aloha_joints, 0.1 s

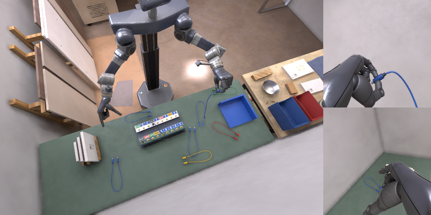R joints 61 62 -38 104 27 -91 88, 555 -434 1281, 73 22 -64, 29 -96 0, 71, tips 15 -12 123, 15 106 124, 6 43 74, -10 41 66, -21 39 60. L joints 42 81 -51 96 28 -52 42, 660 183 1422, 81 -16 -57, -57 4 -82, 1, tips 19 -35 106, 19 -56 107, 6 -45 63, -10 -43 56, -22 -42 51. Torso joints 694. Base. Camera 875 -243 2131, -32 13 -94, 34 94 1
[0.725, 1.412, -0.889, 1.675, 0.494, -0.901, 0.742, 0.01, 0.019, -0.035, 0.106, 0.019, -0.056, 0.107, 0.006, -0.045, 0.063, -0.010, -0.043, 0.056, -0.022, -0.042, 0.051, 1.069, 1.077, -0.657, 1.822, 0.464, -1.590, 1.527, 0.74, 0.015, -0.012, 0.123, 0.015, 0.106, 0.124, 0.006, 0.043, 0.074, -0.010, 0.041, 0.066, -0.021, 0.039, 0.060, 0.694, 0.000, 0.000, 0.000]

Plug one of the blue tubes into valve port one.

[0.725, 1.412, -0.889, 1.674, 0.494, -0.901, 0.742, 0.00, 0.022, -0.050, 0.098, 0.021, -0.041, 0.097, 0.006, -0.045, 0.063, -0.010, -0.044, 0.056, -0.022, -0.042, 0.051, 1.069, 1.077, -0.657, 1.821, 0.464, -1.589, 1.527, 0.74, 0.015, -0.012, 0.123, 0.015, 0.106, 0.124, 0.006, 0.043, 0.074, -0.010, 0.040, 0.065, -0.021, 0.039, 0.059, 0.694, 0.000, 0.000, 0.000]
